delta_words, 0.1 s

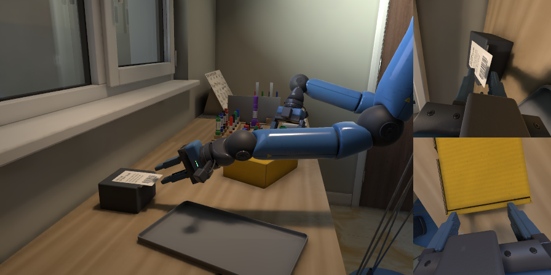R 284 327 1128, -29 89 -36, -78 0 63, 89. L -110 318 781, -88 42 23, 41 91 -11, 28. Base. Camera 414, 0 27 96, 100 -1 0

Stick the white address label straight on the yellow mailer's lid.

R left 1 down 6 near 1 tipright 1 open 1 L left 23 down 11 away 6 tipaway 0 close 3 B500500500
